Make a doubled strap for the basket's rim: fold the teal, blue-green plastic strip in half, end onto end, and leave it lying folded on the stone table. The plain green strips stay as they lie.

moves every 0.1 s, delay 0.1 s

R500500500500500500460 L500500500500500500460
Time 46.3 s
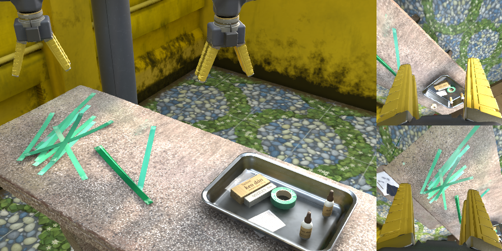C533 R391638532500600500597500526110e308577556 L521639524500600500596500527110e550593604

R504501496500491500460 L489504498500502500460
R510503490500477500460 L471510494500504500460
R515505486500467500500 L457515491500506500460
R517505484500465500460 L453516491500507500460
R518504484500464500460 L453517492500508500460
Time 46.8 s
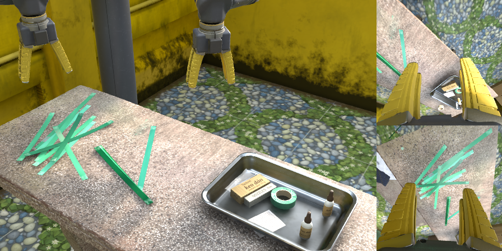C533 R395640528500600500583499556090e311580554 L508643521500600500598500521081e544595601

R517505484500464500460e520515494 L454516491500508500460e468514485
R517505484499464500460e520516495 L453517491500507500460e466515485
R516505485499464500460e520516495 L455516491499507500460e466513486
R516505485499464500460 L457519492499507500464
R516506485499464500471 L460521493500506500500
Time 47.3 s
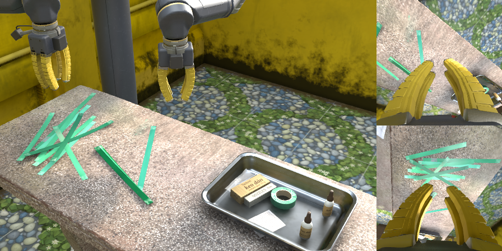C533 R404642520500600501533499594023e322587551 L485652517500600500600500507015e528601592

R516507485499464500500 L464525494500506500500
R516508485500464500500 L469528494499506500500
R514511487500466500500 L476531495499505500500
R512513489499468500500e517520502 L481530496499504500500
R508511492499475500500 L487524497
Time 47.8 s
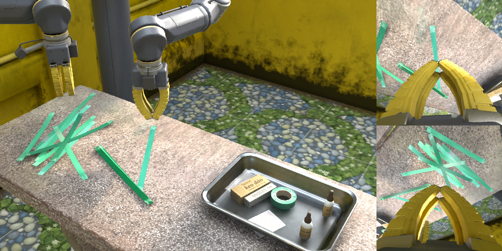C533 R412646513500600501472499596000e333593549 L469666513500600500600500498000e512608588

R505507496500485500500 L492515499500501501500
R503503498499493500500 L497506499
L499502500
hold
hold
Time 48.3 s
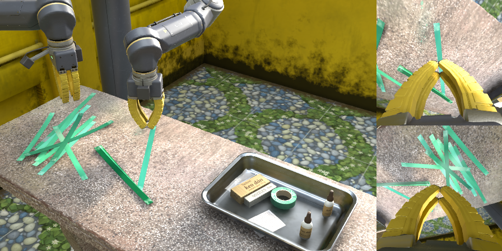C533 R414649512500600500453500588000e337598550 L466671513500600500600500496000e507611588

L501502500
L501513501
L501525501500501500500
L501533501
L501531501
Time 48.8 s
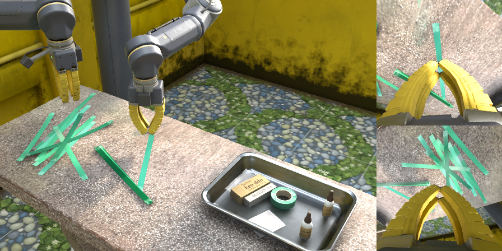C533 R414649512500600500454500589000e337598550 L467678513500600501600500495000e506613589

L501524501
L500516500
L500512499
L500511500
L500508501
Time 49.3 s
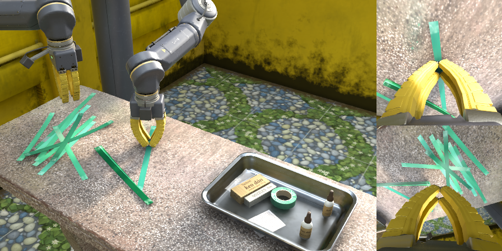C533 R414649512500600499454500589000e337598550 L467689513500600500600500495000e502617591

L500505501
hold
hold
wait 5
R510505499501494498500 L500505508
R521511499502488497500 L501505515
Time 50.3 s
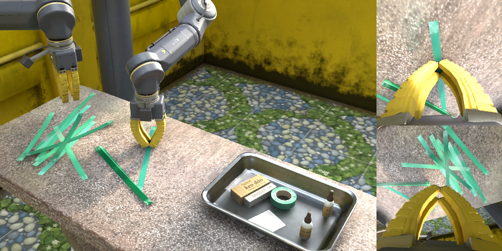C533 R414649512500600499454500589000e337598550 L467689513500600500600500495000e502617591

R528514499502484497500 L502505525
R528513499502484498500 L503505531
R528513499502485497500 L503505537500501500500
R528513498502485497500 L503505540501502500500
R527514498502485497500 L503505542501505500500
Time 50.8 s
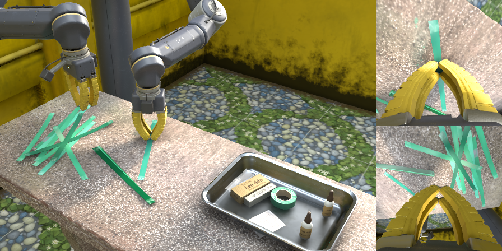C533 R428656511505600505432500573000e351605550 L467689526500600499600500494000e515624601

R527514499502485498500 L503505542501508500500
R527513499502485498500 L503505543501510500500
R527512499502485498500e532510504 L503505542502511500500
R527513499502485498500 L503505541502512500500
R526514499503485498500 L503505538501511500500
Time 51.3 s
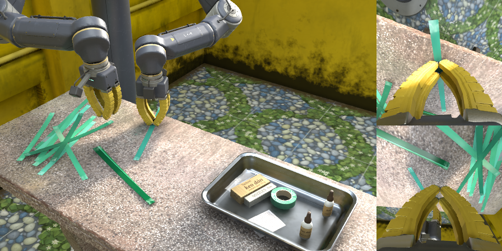C533 R441662511506599511415499552000e367609552 L468689546500600499598500479000e528628611

R525512499503486498500 L503505531501509500500
R522511499502488499500 L502505522501506500500
R515507499501491499500 L501504514
R509504499500495499500 L501504509
L500504504501501500500
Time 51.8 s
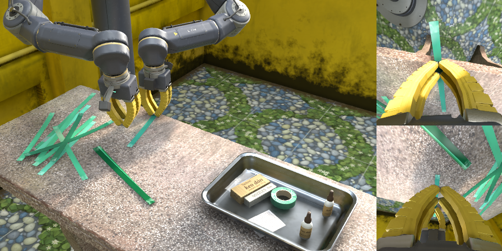C533 R452668511505598517406499534000e380610553 L469689557500600499595500469000e533629616

hold
L500504502
hold
R500501500501500499500 L500503502
R503508503505500494500 L501496502
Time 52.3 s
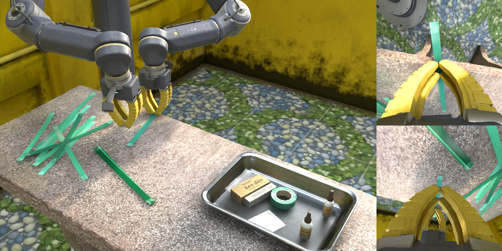C533 R452668511506598516405500532000e380610553 L469689558500600499595500468000e533629616

R505515505509500488500 L502488504500500500533
R506520507512499484500 L504486509498500500500e510497506
R506520507512499483500 L506489515496501501500
R507520507512498484500 L508495520495501502500
R506520507511498485500 L509498521494500503500
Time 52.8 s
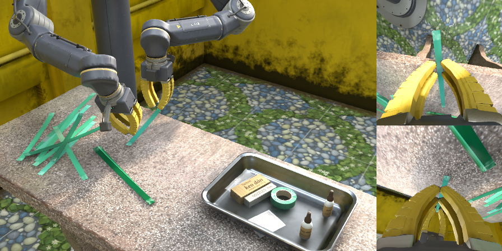C533 R455676513527590534407516532000e380615556 L470684563499600495594500467015e537628619

R505519505508498488500 L509501521494500503500
R502518503505499492500 L508502520494501502500
R502515501 L506508515495501502500
R500512500 L504514510496500502500
R500507500 L502518505497500501500
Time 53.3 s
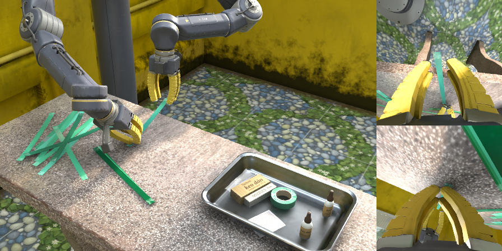C533 R457685515539581544409526533000e387617559 L474687573494599485594500466035e546632634

R500505500 L500520502497500501500
L500521500497500501500
L500519499
L500512499
L500504499499500500500
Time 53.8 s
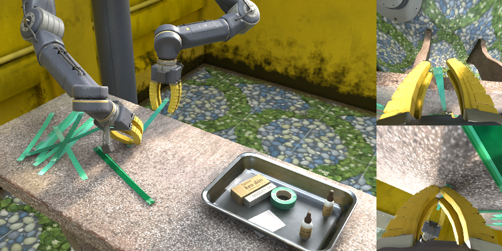C533 R457685515539581544409526533000e387617559 L474696573493598481594500466035e544636640

hold
L500500500500500500465
hold
hold
hold
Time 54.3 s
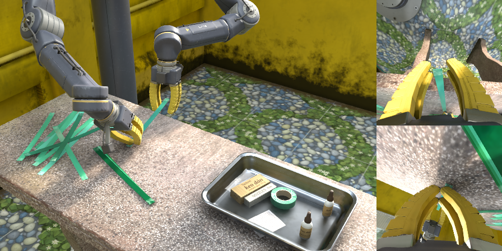C533 R457685515539581544409526533000e387617559 L474696573493598481594500466030e544637640

hold
hold
hold
hold
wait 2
L500491499
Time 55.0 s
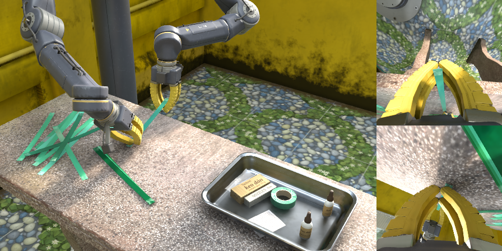C533 R457685515539581544409526533000e387617559 L474696573493598481594500466000e544637640

L500481498
L499475496
L498473494
L496469488
L494464483
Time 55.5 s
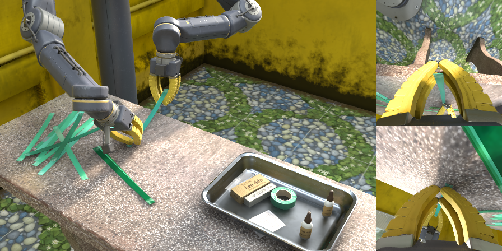C533 R457685515539581544409526533000e387617559 L474687572493598480594500466000e546633636

L493460480e497482472
L493457479
L492457476
L489459472
L488464468
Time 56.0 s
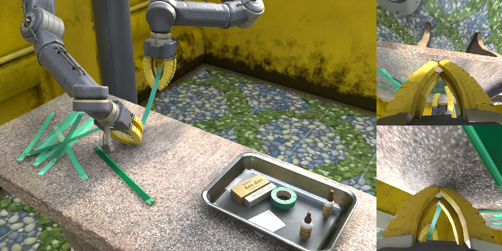C533 R457685515539581544409526533000e387617559 L470666562493598480594500466000e545623621

L487468464
L486474462e480483470
L485480461
L486487462
L487493464
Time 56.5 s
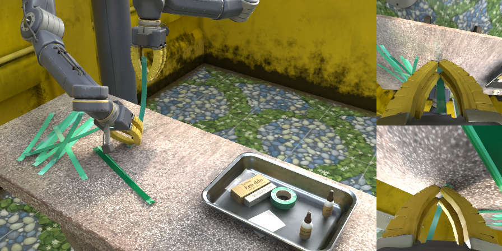C533 R457685515539581544409526533000e387617559 L463650542493598481594500466000e534611601

L489504471
L492514478
L497524490
L501528501e496523512
L505529511
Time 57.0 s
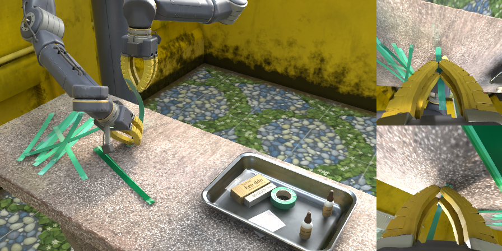C533 R457685515539581544409526533000e387617559 L459655531493598481594500466000e526615599

L506527515
L507523516
L506519515
L504513511
L502508506
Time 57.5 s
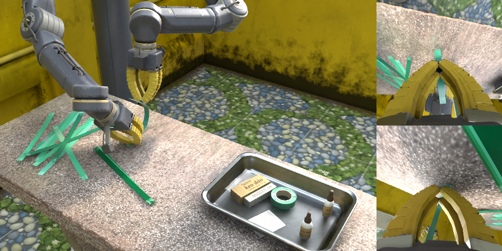C533 R457685515539581544409526533000e387617559 L462666538493598481594500466000e529622606

hold
hold
hold
L499509496
L498518492
L496522488
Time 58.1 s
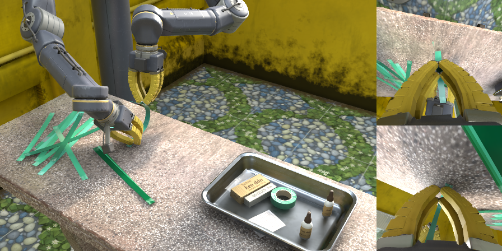C533 R457685515539581544409526533000e387617559 L462669539493598480594500466000e529623608

L495519486
L494513485
L494509485
L495507485
L495508486
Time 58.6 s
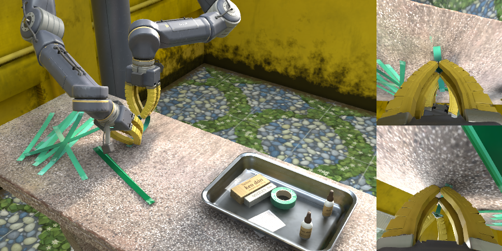C533 R457685515539581544409526533000e387617559 L460677532493598481594500466000e523626606

L497509490
L499510495
L500510501
L502509505
L503508508
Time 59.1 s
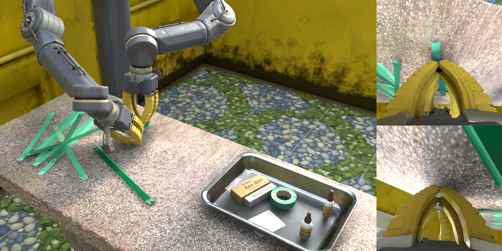C533 R457685515539581544409526533000e387617559 L458681528493598481594500466000e519627605

R499504500 L504508509
R499502500 L503509508
R499499499 L502510506
R499495497 L502510504
R498492494498500500500 L502510504
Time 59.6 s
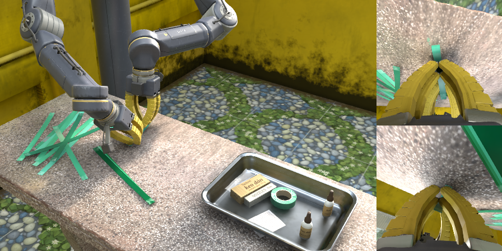C533 R457685515539581544409526532000e387617559 L460684532493598481594500466000e521629608

R495491485495501502500
R491495478492502503500
R491496474491503503500
R491498476492503503500
R495498484495502502500
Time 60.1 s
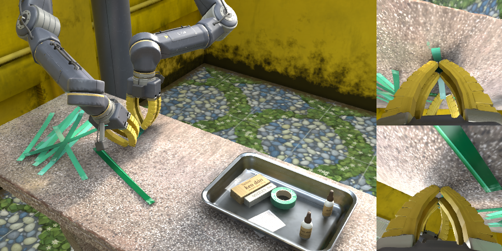C533 R454682507537586535409526532000e385615557 L460686533493598481594500466000e521630609

R498499493
L500502501
hold
R501501503
R505500514503499499500
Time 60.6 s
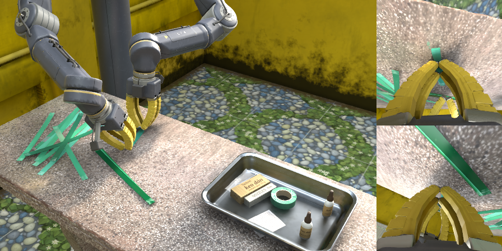C533 R452681503536588531409526533000e385613556 L460686533493598481594500466000e521630609

R509499525507497497500
R511499530509497496500
R511500529509497497500 L501500501
R507506521507498498500 L501493502501500500500
R504509511 L502485504503500499500
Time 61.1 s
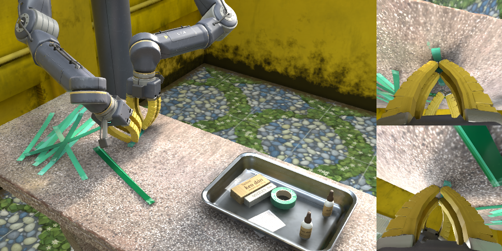C533 R457681515538582542409526532000e384618559 L460686533493598481594500466000e521630608

R501509504502500499500 L504483510507500497500
L506486516511500496500
R500500500 L507496518512500496500e499491492
L506505516511500496500
L503512511508500497500
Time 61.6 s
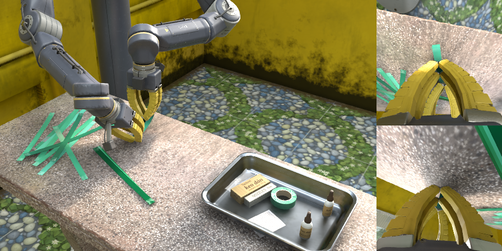C533 R457684517539581544409526533000e385619560 L462680538498600493594500466000e522625605

L502515504
L501514502
L501512502
L501510502
L501510502
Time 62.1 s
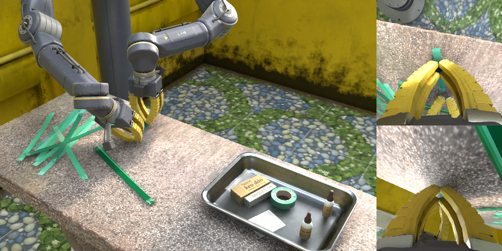C533 R457684517539581544409526533000e385619560 L463687541500600500594500466000e520627605

L500511502
L500511501
L500509501
hold
hold
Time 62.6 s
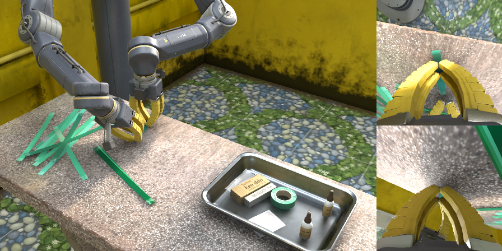C533 R457684517539581544409526533000e385619560 L463689541500600500594500466000e520628606

R499489499499500501500 L501503501
R498478496498500502500 L501497501
R495470489496501506500 L500488501
R493470484493503510540 L500479501
R490469479490503513540 L501470503
